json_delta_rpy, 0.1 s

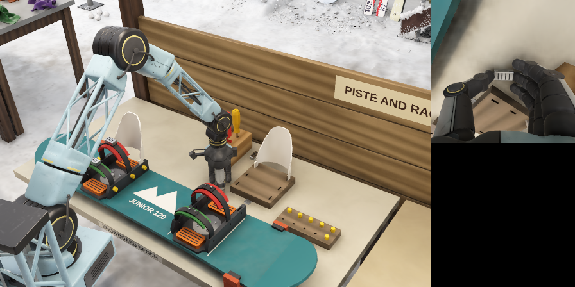R 691 -228 23, 0 0 -100, 92 38 0, 38, tips 0 -30 175, 30 27 177, 0 31 178, -30 28 177. Base. Camera -651 -810 1239, 75 33 -58, 36 -93 -6

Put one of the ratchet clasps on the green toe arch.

{"arm": {"position": {"x": -3.9, "y": 0.0, "z": 8.3}, "rotation": {"roll": 0.0, "pitch": 0.0, "yaw": 0.5}, "grip": 0.15, "index": {"index_x": 0.0, "index_y": -1.3, "index_z": 0.1}, "middle": {"middle_x": 0.0, "middle_y": -1.5, "middle_z": -0.7}, "ring": {"ring_x": 0.0, "ring_y": -1.2, "ring_z": 0.2}}}
